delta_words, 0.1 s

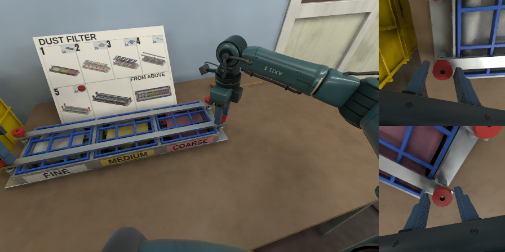R 103 381 454, 0 100 0, 53 0 85, 42. L -484 380 286, 0 100 0, 100 0 -2, 42. Base. Head -17 43. Camera 456, 0 68 73, 100 0 0

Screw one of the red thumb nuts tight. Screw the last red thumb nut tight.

R right 0 ccw 28 L right 0 ccw 28 B500500500
